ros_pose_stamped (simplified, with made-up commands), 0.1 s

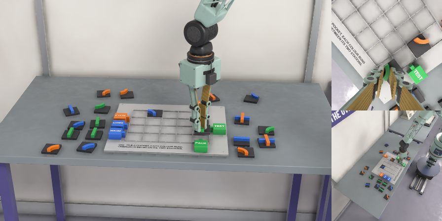R 648 -405 80, -2 -1 -100, -70 -71 2, 16. Base. Camera 645 1169 926, 7 -89 -45, -100 -8 0
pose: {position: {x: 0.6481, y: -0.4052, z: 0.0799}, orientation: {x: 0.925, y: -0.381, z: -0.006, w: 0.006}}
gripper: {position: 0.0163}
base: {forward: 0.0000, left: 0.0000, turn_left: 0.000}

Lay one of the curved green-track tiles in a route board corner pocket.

pose: {position: {x: 0.6523, y: -0.4025, z: 0.0790}, orientation: {x: 0.925, y: -0.381, z: 0.000, w: 0.000}}
gripper: {position: 0.0000}
base: {forward: 0.0001, left: 0.0000, turn_left: 0.000}
